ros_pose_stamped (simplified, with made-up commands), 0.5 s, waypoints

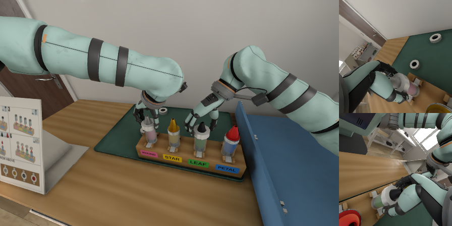R 516 10 1009, -1 0 -100, -42 91 1, 50, tips 12 8 105, 18 71 105, 3 70 105. L 519 185 1010, 0 0 -100, -34 -94 0, 49, tips 13 -9 105, 18 -71 106, 4 -70 106. Base. Head 14 21. Camera 222 23 1276, 79 23 -57, 24 -97 -6
right_pose: {position: {x: 0.5158, y: 0.0099, z: 1.0092}, orientation: {x: 0.215, y: -0.977, z: -0.003, w: 0.002}}
right_gripper: {position: 0.0501}
right_thumb: {thumb_x: 0.0123, thumb_y: 0.0081, thumb_z: 0.1046}
right_index: {index_x: 0.0176, index_y: 0.0711, index_z: 0.1054}
right_middle: {middle_x: 0.0031, middle_y: 0.0705, middle_z: 0.1053}
left_pose: {position: {x: 0.5189, y: 0.1854, z: 1.0098}, orientation: {x: 0.985, y: -0.174, z: 0.001, w: 0.001}}
left_gripper: {position: 0.0494}
left_thumb: {thumb_x: 0.0126, thumb_y: -0.0088, thumb_z: 0.1049}
left_index: {index_x: 0.0181, index_y: -0.0713, index_z: 0.1055}
left_middle: {middle_x: 0.0038, middle_y: -0.0704, middle_z: 0.1056}
base: {forward: 0.0000, left: 0.0000, turn_left: 0.000}
head: {pan: 0.248, tilt: 0.361}

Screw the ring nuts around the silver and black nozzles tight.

right_pose: {position: {x: 0.5155, y: 0.0097, z: 1.0092}, orientation: {x: 0.216, y: -0.977, z: -0.001, w: 0.001}}
right_gripper: {position: 0.0278}
right_thumb: {thumb_x: 0.0153, thumb_y: 0.0406, thumb_z: 0.0966}
right_index: {index_x: 0.0176, index_y: 0.0496, index_z: 0.1015}
right_middle: {middle_x: 0.0041, middle_y: 0.0587, middle_z: 0.1023}
left_pose: {position: {x: 0.5184, y: 0.1860, z: 1.0105}, orientation: {x: 0.985, y: -0.174, z: -0.001, w: 0.001}}
left_gripper: {position: 0.0280}
left_thumb: {thumb_x: 0.0157, thumb_y: -0.0435, thumb_z: 0.0958}
left_index: {index_x: 0.0171, index_y: -0.0488, index_z: 0.1015}
left_middle: {middle_x: 0.0038, middle_y: -0.0582, middle_z: 0.1026}
base: {forward: 0.0001, left: 0.0000, turn_left: 0.000}
head: {pan: 0.247, tilt: 0.359}
